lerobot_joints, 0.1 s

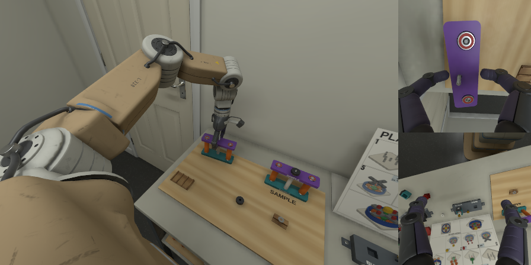R joints 145 29 -111 108 -83 46 74, 337 -231 308, 0 0 -100, 0 100 0, 126, tips 0 -74 146, 0 74 147. L joints 110 33 -127 70 -71 24 148, 475 380 93, -1 0 -100, -92 -39 1, 49, tips 0 33 131, 0 -32 132. Torso joints 467. Base. Head 48 39. Camera 82 65 548, 52 58 -63, 75 -67 0
{"right_j1.pos": 145.0, "right_j2.pos": 28.5, "right_j3.pos": -110.5, "right_j4.pos": 108.3, "right_j5.pos": -83.5, "right_j6.pos": 45.6, "right_j7.pos": 73.8, "right_grip.pos": 100, "right_thumb_x.pos": 0.0, "right_thumb_y.pos": -74.4, "right_thumb_z.pos": 146.1, "right_index_x.pos": 0.0, "right_index_y.pos": 73.6, "right_index_z.pos": 146.7, "left_j1.pos": 110.2, "left_j2.pos": 33.5, "left_j3.pos": -126.8, "left_j4.pos": 69.6, "left_j5.pos": -70.6, "left_j6.pos": 23.7, "left_j7.pos": 148.0, "left_grip.pos": 39, "left_thumb_x.pos": 0.0, "left_thumb_y.pos": 33.1, "left_thumb_z.pos": 131.2, "left_index_x.pos": 0.0, "left_index_y.pos": -32.4, "left_index_z.pos": 131.5, "t1.pos": 467.2, "forward.pos": 0.0, "left.pos": 0.0, "turn_left.pos": 0.0, "pan.pos": 48.2, "tilt.pos": 38.6}

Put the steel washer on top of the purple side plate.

{"right_j1.pos": 144.9, "right_j2.pos": 28.6, "right_j3.pos": -110.5, "right_j4.pos": 108.5, "right_j5.pos": -83.4, "right_j6.pos": 45.5, "right_j7.pos": 73.9, "right_grip.pos": 100, "right_thumb_x.pos": 0.0, "right_thumb_y.pos": -74.4, "right_thumb_z.pos": 146.1, "right_index_x.pos": 0.0, "right_index_y.pos": 73.6, "right_index_z.pos": 146.8, "left_j1.pos": 111.7, "left_j2.pos": 33.0, "left_j3.pos": -128.3, "left_j4.pos": 70.1, "left_j5.pos": -70.1, "left_j6.pos": 25.0, "left_j7.pos": 148.6, "left_grip.pos": 28, "left_thumb_x.pos": 0.0, "left_thumb_y.pos": 22.1, "left_thumb_z.pos": 130.2, "left_index_x.pos": 0.0, "left_index_y.pos": -22.4, "left_index_z.pos": 130.5, "t1.pos": 468.0, "forward.pos": 0.0, "left.pos": 0.1, "turn_left.pos": 0.0, "pan.pos": 48.2, "tilt.pos": 38.6}
